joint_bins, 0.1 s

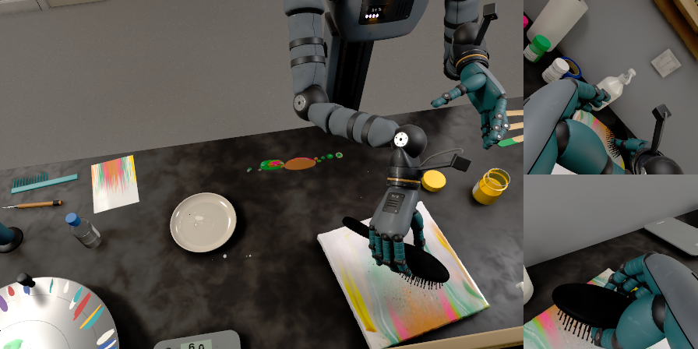R joints 49 7 -37 76 -10 -76 95, 655 -93 114, 53 27 -80, 60 -79 14, 37, tips 15 19 124, 22 75 125, 4 67 126, -12 65 121, -28 84 109. L joints 10 14 -22 144 -3 -68 108, 453 46 255, 61 -79 -12, -78 -62 9, 96, tips 15 12 123, 21 -106 124, 4 -106 125, -13 -107 122, -28 -104 102. Torso joints 652. Camera 903 -380 841, -56 4 -83, 14 99 -5

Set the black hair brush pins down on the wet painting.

130 123 126 117 126 137 129 59 128 128 128 128 128 128 128 128 127 128 128 128 128 127 128 128 128 128 128 128 128 128 255 128 128 128 128 128 128 128 128 128 128 128 128 128 128 128 128
